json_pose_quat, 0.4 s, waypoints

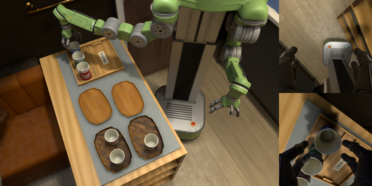R -7 -793 933, 0 -1 -100, -92 38 0, 79, tips 19 -47 147, 18 47 147, -18 47 147, -18 -47 147. L 336 192 897, 0 0 -100, 0 -100 0, 126, tips 18 74 147, 18 -74 147, -18 -74 147, -18 74 147. Base. Camera 978 -161 2048, -51 -10 -85, -16 99 -2
{"right": {"position": [-0.007, -0.793, 0.933], "rotation": [0.000, 0.555, -0.832, 0.003], "gripper": 0.079, "thumb": [0.019, -0.047, 0.147], "index": [0.018, 0.047, 0.147], "middle": [-0.018, 0.047, 0.147], "ring": [-0.018, -0.047, 0.147]}, "left": {"position": [0.336, 0.192, 0.897], "rotation": [0.000, -1.000, 0.000, -0.001], "gripper": 0.126, "thumb": [0.018, 0.074, 0.147], "index": [0.018, -0.074, 0.147], "middle": [-0.018, -0.074, 0.147], "ring": [-0.018, 0.074, 0.147]}, "base": [0.000, 0.000, 0.000]}

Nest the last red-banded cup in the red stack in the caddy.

{"right": {"position": [0.117, -0.710, 0.938], "rotation": [-0.001, 0.555, -0.832, 0.001], "gripper": 0.081, "thumb": [0.019, -0.048, 0.147], "index": [0.018, 0.048, 0.147], "ring": [-0.018, -0.048, 0.147]}, "left": {"position": [0.337, 0.193, 0.897]}}
